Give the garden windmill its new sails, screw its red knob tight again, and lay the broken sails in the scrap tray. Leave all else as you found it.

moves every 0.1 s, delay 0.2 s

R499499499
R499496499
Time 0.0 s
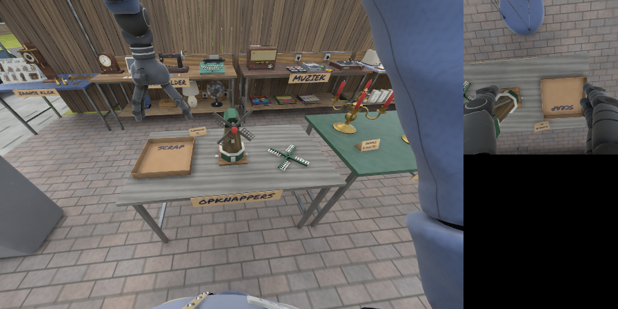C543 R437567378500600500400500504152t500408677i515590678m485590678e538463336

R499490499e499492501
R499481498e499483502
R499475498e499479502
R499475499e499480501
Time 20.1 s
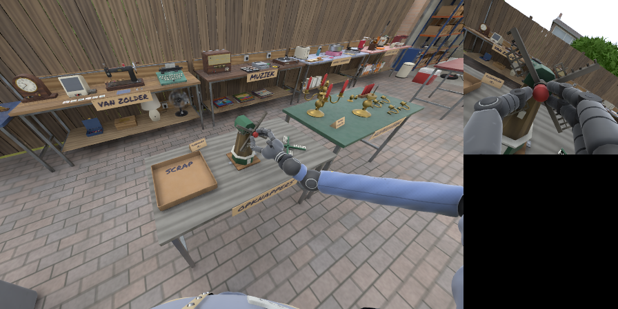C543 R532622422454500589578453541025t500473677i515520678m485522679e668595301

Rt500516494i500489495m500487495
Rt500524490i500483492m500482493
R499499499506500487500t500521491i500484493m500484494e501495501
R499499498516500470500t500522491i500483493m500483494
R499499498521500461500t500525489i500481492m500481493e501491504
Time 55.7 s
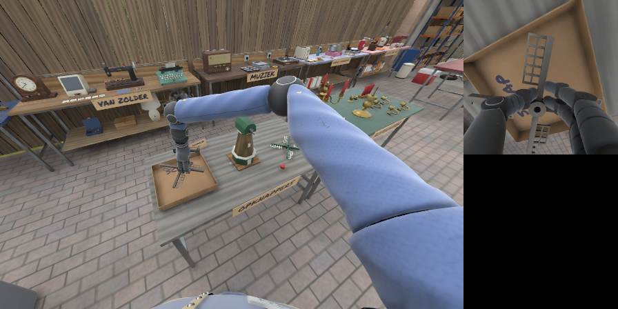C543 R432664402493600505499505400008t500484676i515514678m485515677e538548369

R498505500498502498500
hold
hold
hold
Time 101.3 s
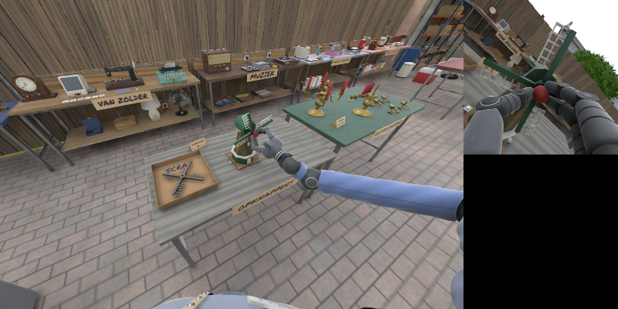C543 R532620423453500588569438536017t500477676i515516678m485518678e668599298

R500498499477500542500
R500499499478500541500e501506494
R499499499486500528500
R499499499495500511500
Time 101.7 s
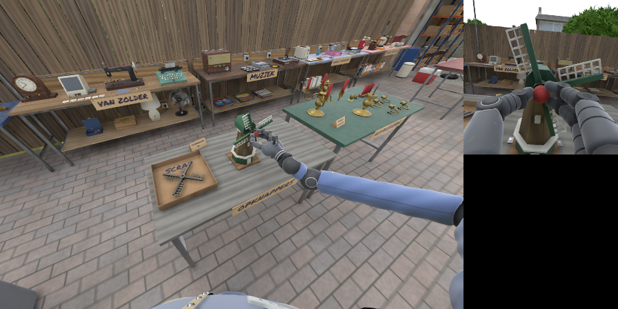C543 R532621423454500589588506546017t500477676i515516678m485518678e668603296

Rt500526489i500482493m500481492
Rt500520492i500487495m500485494
Rt500519493i500488496m500486495
hold
hold
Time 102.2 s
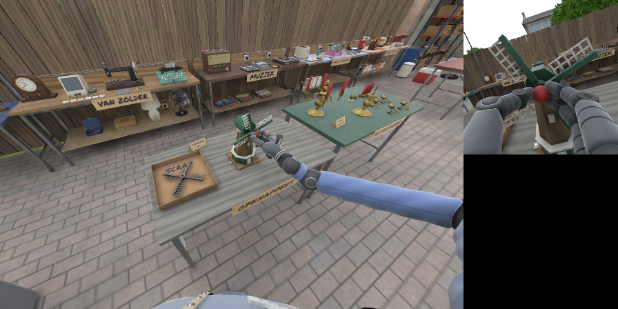C543 R532621423454500589583533544018t500477676i515517678m485518678e667604296

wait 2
R499499499500500499500t500512496i500492497m500491497
Rt500502500i500499500m500498500
R499499499500500499500t500499500i500501500m500501500
R499499499501500499500t500498500i500502500m500502500
R498499499501500498500t500497499i500504499m500504499
R498499499502500496500t500494500i500509500m500508500
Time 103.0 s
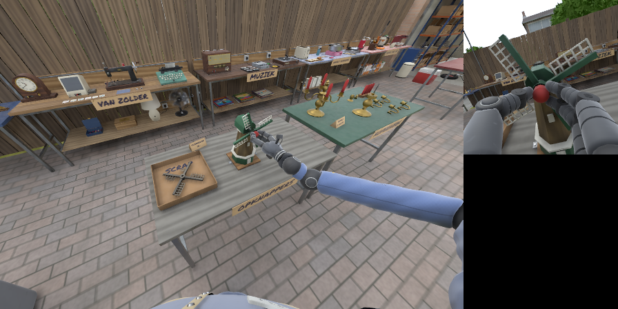C543 R532621423454500589584532544021t500475677i515518678m485520678e668604296

R499499499504500493500t500494500i500510500
R499499499506500489500t500498500i500507500m500505500
R499498499512500477500t500501500i500503500e502492503
R499498499519500465500
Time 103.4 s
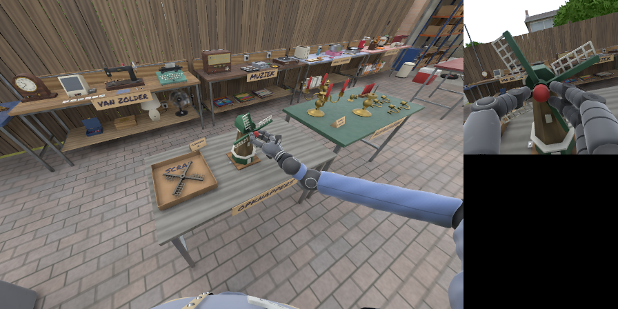C543 R532621423454500589586523545035t500469677i515527678m485527678e667604296

R499498499522499459500i500499500
R498499499522499458500e502490504
R499499499522500458500
R499498500522500459500e501490505
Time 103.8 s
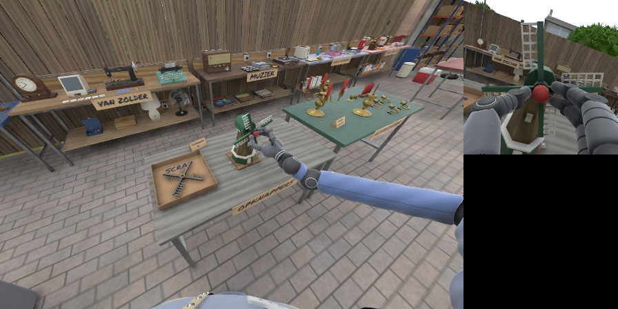C543 R532621423453500588583464544035t500471677i515528678m485528678e668602297

R499498499522500458500
R499498499522500458500
R499498499522500458500e501490504
R499498499522499458500
